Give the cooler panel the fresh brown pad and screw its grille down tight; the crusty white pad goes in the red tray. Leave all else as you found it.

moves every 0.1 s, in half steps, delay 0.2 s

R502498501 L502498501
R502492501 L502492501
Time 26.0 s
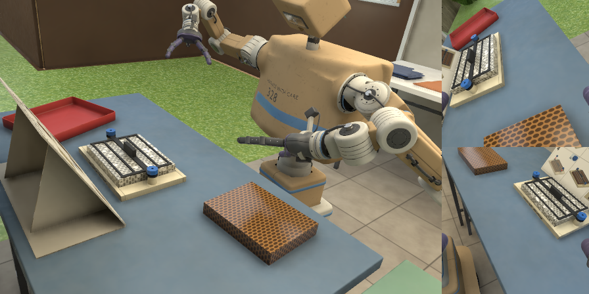C527 R480581581506549413401490488126t500426646i500574647e510582671 L536599451438543565578542547126t500575646i500426647e629592415

R502478501e484492491 L503478502e500480500
R503460502e477482487 L503460502e502462501
R504446500e477468487 L503448499e498452499
R502452501e483466490 L503452499e496460500
R502458501e486468492 L502458501e496464500
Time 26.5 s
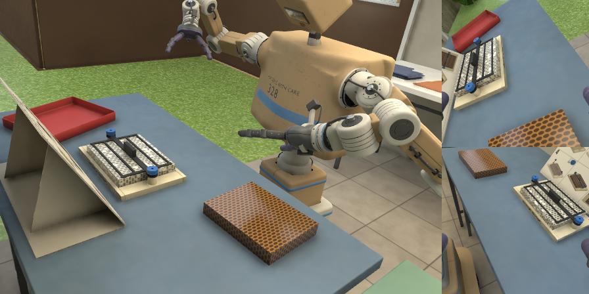C527 R480576581506549413401490488126t500426646i500574647e507580669 L536593451438543565578542547126t500575646i500426647e629588415

R502466501e489474491 L502466501e497468501
R503470499e489478491 L502470501e501468503
R503480499e490486490 L502482501e502474504
Re491494492
R502498501
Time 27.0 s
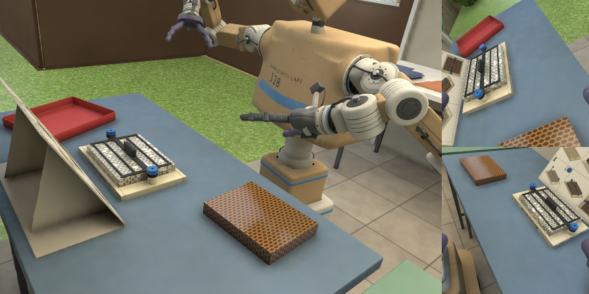C527 R480566581506549413401490488126t500426646i500574647e503572666 L536584451438543565578542547126t500575646i500426647e629577415

hold
hold
hold
B503497503
B511490510
B522481519
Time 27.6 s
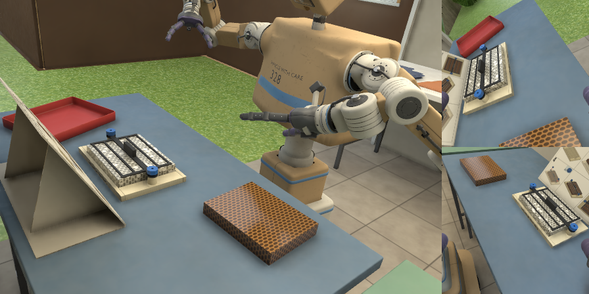C527 R480567581506549413401490488126t500426646i500574647e503572666 L536584451438543565578542547126t500575646i500426647e629577415

B532473527
B540467534
B545463539
B548461542
B549460542
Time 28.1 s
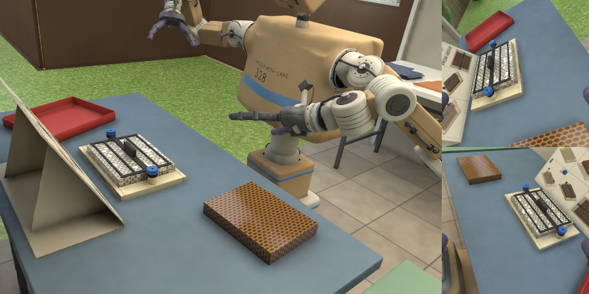C527 R462566576512549414402490481126t500426646i500574647e478572662 L528584450433543561574542552126t500575646i500426647e623577421

B546462539
B539467534
L508496502 B531474527
B522481519
B511490510
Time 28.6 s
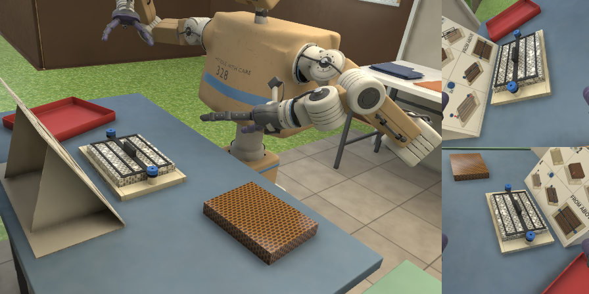C527 R426567561525549416406490466126t500426646i500574647e428572648 L510584447425543550566542563126t500575646i500426647e609577433

hold
hold
hold
hold
hold
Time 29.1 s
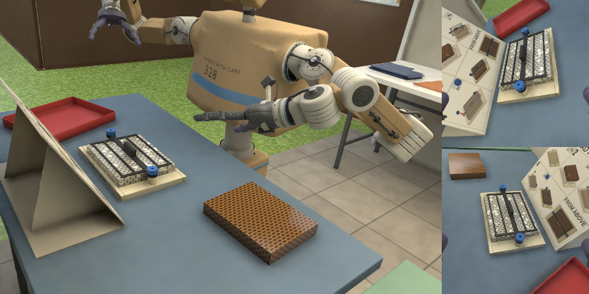C527 R422566558527549417407490464126t500426646i500574647e422572646 L509584446423543548564542565126t500575646i500426647e608577435

hold
hold
hold
hold
R496508495496496491500t500503500i500497500 L495502502490506506500t500497500i500504500
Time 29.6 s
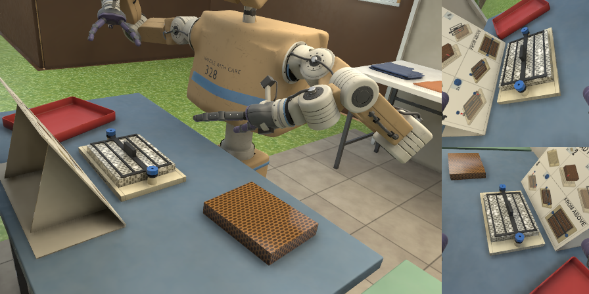C527 R421566558527549417407490464126t500426646i500574647e423572646 L508584446423543548564542565126t500575646i500426647e607577435

R493518489492492482500t500512500i500488500 L489508503477514512500t500488500i500512500
R489528480487488474500 L483512502467522518500t500488500i500512500
R488534473484486471500t500510500i500489500e506518501 L478514502459526520500t500490500i500511500
R491542463483484470500t500507499i500490499e503510499 L473516503449532524500t500493500i500511500e466492483
R498544455484482471500t500506500i500489500e492498493 L473516503443538528500t500494500i500511500e463486484
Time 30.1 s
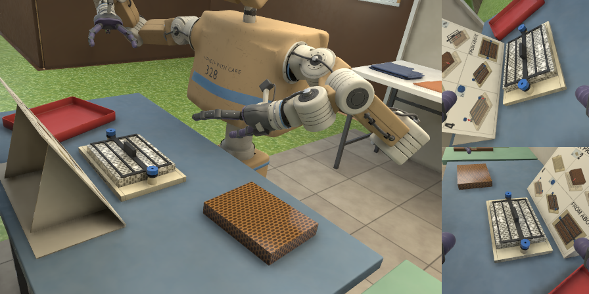C527 R420570556537541417409498459112t500435646i500564647e423575646 L506586446425544549566555552112t500565646i500436647e605577433

R503542454486482476500t500506500i500489500 L473514503442540529500t500495500i500511500e461486483
R506536457489484482500t500506500i500488500 L476512502447536525500t500494500i500511500e467484486
R508532461490486485500t500507500i500489500e475496472 L477510503449536524500t500493500i500511500e468484487
R512532459492486486500t500507500i500488500e468522452 L477510503447540525500t500492500i500511500e464480487
R513532452494484490500t500508500i500489500 L475510504446544527500t500492500i500511500e461476487
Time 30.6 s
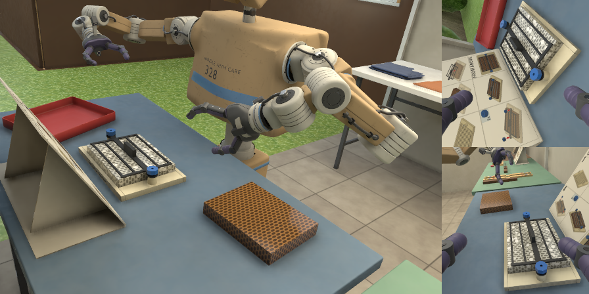C527 R420580545557521421418513444087t500445646i500549647e421573644 L499590447430551550558581499087t500555646i500451647e596575429

R516532452497482494500t500508500i500495500 L475508504443548528500t500492500i500505500e458468485
R520532452498482499500t500508500i500496500 L474508506438552529500t500492500i500505500e457464487
R520530456499484502500t500508500 L473506508436556528500t500492500e450458488
R517528461501484507500t500504500 L472506509437560526500t500501500i500502500e442460493
R512526467502484513500t500505500 L472508509441562524500t500488498i500520496e439454493
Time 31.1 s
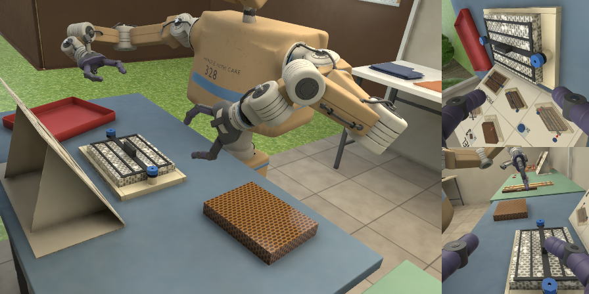C527 R423589533571511430429517431062t500457646i500536647e413580628 L492594447437560550525576440062t500543646i500463647e587568426

R510522471505486516500t500504500i500493499 L472506509441566524500t500496500i500501500e440444496
R507520476504488521500t500515497i500477494 L472506509442566522500t500484497i500518495e441440503
R504518481504486525500t500501500i500501500e480458450 L473506512443568520500t500501500i500491501e437436510
R500514484504486530500t500498500i500506501e481448452 L474510513445570515500i500492501e430440518
R500510484505484532500e484440452 L474510513446574513500e423438523
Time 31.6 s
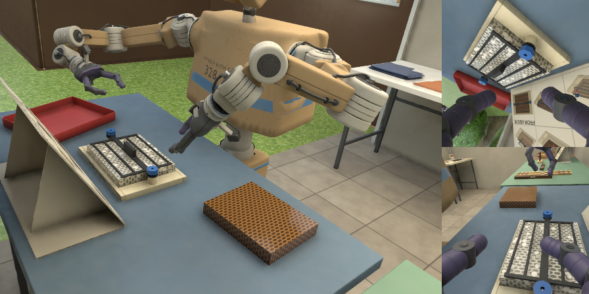C527 R426597524578522441438510422036t500470645i500523644e406575610 L483597449452575545462528412036t500529645i500477645e569552425

R503508483505482540500e487432449 L473510512448576510500t500503501e419436534
R507506483506478547500e491424447 L473512512450576506500e416440542
R511506481510470556500e496412434 L474514513452578503500
R516506479511464566500e505400427 L475516516453578501500
R520510477513458574500e519392414 L474516517458576497500e412448570
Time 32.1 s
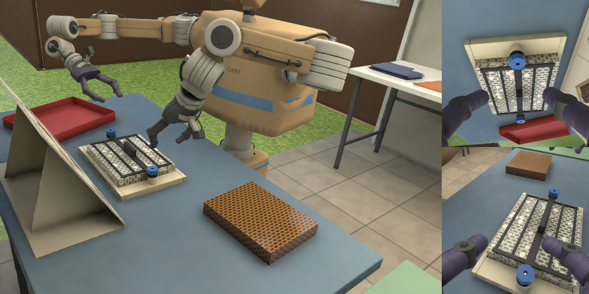C527 R426601520576546454450496414052t500465646i500534647e403563601 L477600451470588535416493446052t500535646i500466647e554539431

R523510476514452581500e535388405 L474514517460574493500e414450580
R521514480516448585500e551390398 L476518518464570491500
R516512484516452581500e561408401 L478516519470562492500
R512510486514458568500e560432414 L482512520476552493500
R509508489510466552500e556448433 L486510517481540494500
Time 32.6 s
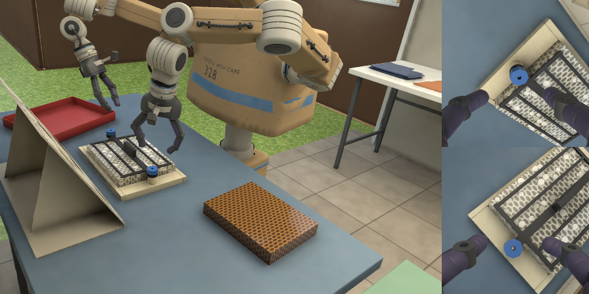C527 R429606515536593488500488401052t500465646i500534647e413531576 L470606455493599512403491521052t500535646i500466647e529527452

R507504492507476536500e546460450 L488506516487530495500
R505500496504484525500 L492504514490522497500
R503500499504490514500
R503498499502496505500
L503498499500500500500
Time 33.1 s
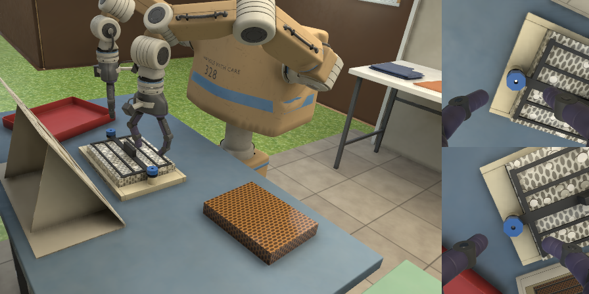C527 R429608513501600500526499403052t500465646i500534647e423522565 L466609458500600500413500549052t500535646i500466647e521526462

hold
R503498502 L503498502
hold
hold
R503496502 L506496501
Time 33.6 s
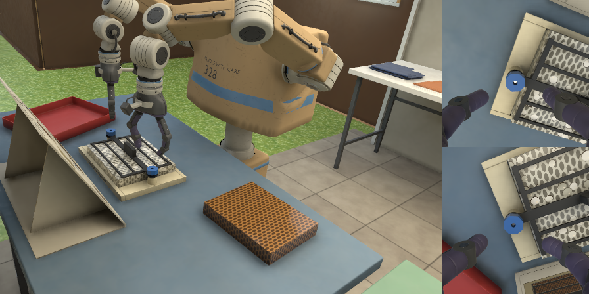C527 R429609513500600500527500404052t500465646i500534647e423522565 L466609458500600500413500550052t500535646i500466647e521526462

R505496503
L505496503
hold
hold
hold
R502510501t500505500i500495500 L505512503t500495500i500505500
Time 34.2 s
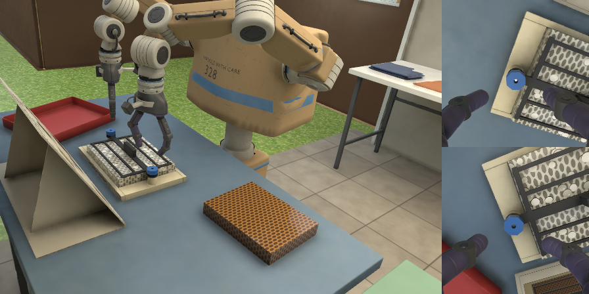C527 R429608513500600500527500404052t500465646i500534647e423522565 L466608459500600500413500550052t500535646i500466647e522525461

R499526502 L508526507
R496540502i500495500 L510538510t500495500i500505500
R495542502t500504500i500493499 L509542512t500494499i500508499
R497544501t500519494i500472490 L507544511t500480494i500528491
R499542502t500508498i500488497 L507542508t500491498i500512497
R501534503t500497501i500505502 L505536503t500504501i500494501
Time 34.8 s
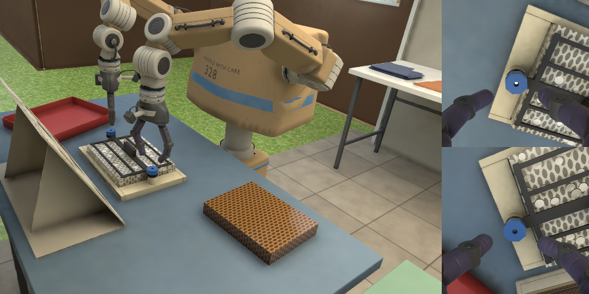C527 R428617513500600500527500404039t500471646i500527646e420528564 L467617461500600500413500550037t500528646i500474646e521530458

R502526501 L503528502
R503520499 L504520500i500488503
R503512499 L503512502
R503504502i500502500
hold
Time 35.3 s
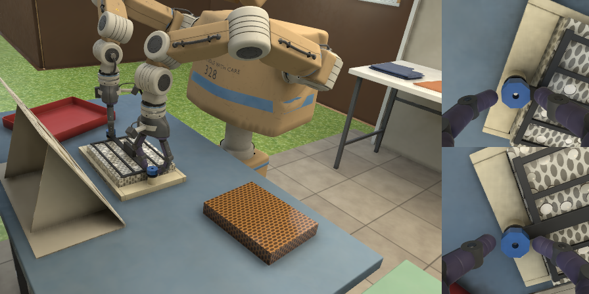C527 R427625513500600500527500404036t500472646i500525647e419532562 L468625461500600500413500550036t500527646i500474646e520534457

hold
R502498501
L503498499
hold
Rt500505500i500495500 Lt500495500i500504500
R500498500500502500500 L502498501
R497498501t500505500i500495500 Lt500495500i500504500
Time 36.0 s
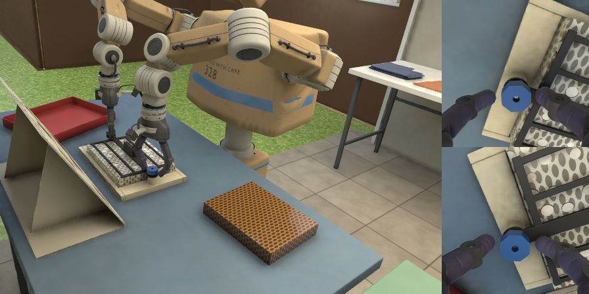C527 R428626513500600500527500404039t500472646i500527647e418533562 L468626461500600500413500550038t500528646i500473646e520535457

Rt500505500i500495500 Lt500495500i500504500
Rt500501500i500499500 Lt500496500i500504500
Rt500505499i500493498 Lt500499500i500504500
R503498502500488500500t500510497i500484495 L503498499500488500500t500498499i500502499
R504498500500464500500t500516494i500476490 L503498499500468500500t500492497i500510496
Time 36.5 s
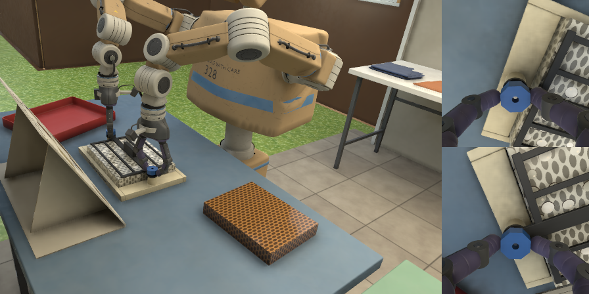C527 R427626513500600500526500403027t500478646i500522647e418533562 L467626461500600500413500550025t500521646i500479646e520535457

R503498499500436500500t500515494i500476490e511488493 L504498500500442500500t500485495i500519493
R502496501500408500500t500516494 L503498502500416500500t500484494i500522491
R503496502499390502500i500477491 L504498500500400500500t500484494
R503496502499384502500 L503496502500396500500i500522492e497512498
R502496501500384500500 L503496502500396500500e495504504
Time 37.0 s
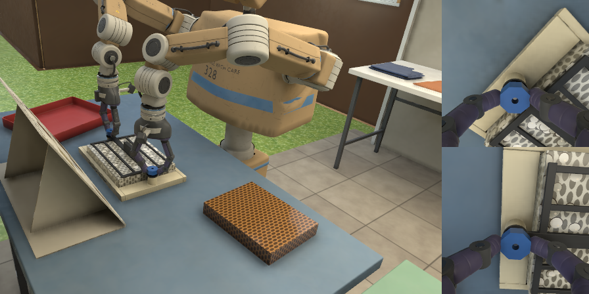C527 R427626513500600500578500437022t500481645i500519646e420530562 L467626461500600500400500495022t500519646i500481645e520539455

R502496501500382500500e507496492 L503496502500396500500
R502496501500384500500e499506497 L503498502500396500500e494504503
R502496501500384500500 L503498499500396500500e496496507
R502496501500382500500e500504496 L502496501500394500500
R502496501499382502500 L502496501500394500500e495504504
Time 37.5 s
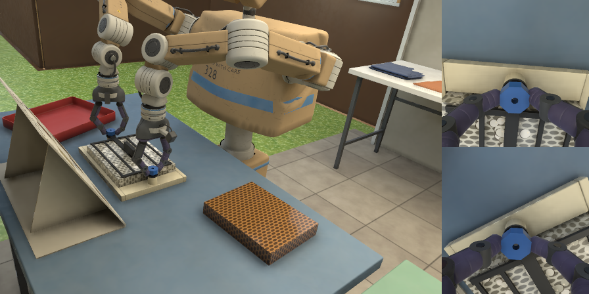C527 R427626513501600500594499534022t500481645i500519646e422528562 L468626461500600500444500417022t500519645i500480646e520539455

R502496501499384502500e498506499 L504498500500394500500e495502504
R503496502500384500500 L504496500500396500500e495502504
R503496502500382500500e500502496 L504496500500394500500e498502503
R503496502500384500500 L504498500500396500500
R503496502500382500500e499504497 L503498502500394500500e498502503
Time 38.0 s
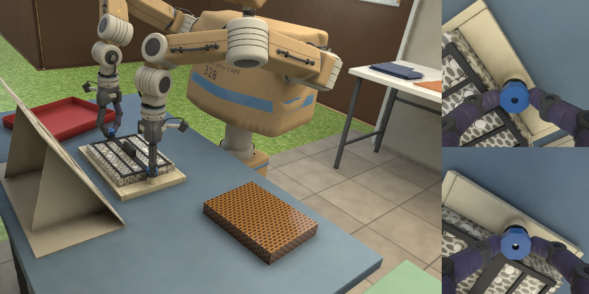C527 R427626513500600500518500598022t500481646i500519646e422528561 L467626461500600500534500406022t500519645i500480646e519539455

R502496501500382500500e499506497 L503496502500394500500e495500504
R502496501500380500500e498506499 L503496502500392500500e495500504
R502496501500384500500 L504498500500396500500e498500503
R502496501500382500500e499502497 L503496499500394500500e498500503
R502496501500382500500 L503496499500394500500e496504502
